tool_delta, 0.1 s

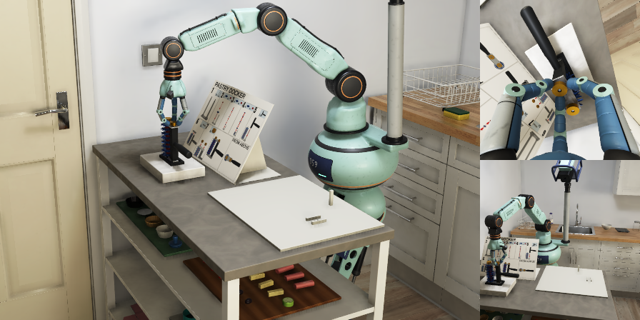R -222 665 2276, 0 100 0, -86 0 50, 26, tips 0 -21 146, 19 11 146, -18 11 145. Base. Camera 1717, 0 33 94, 100 -1 0

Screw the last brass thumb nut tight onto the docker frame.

R500500500500500447499t500500500i500499500m501499500
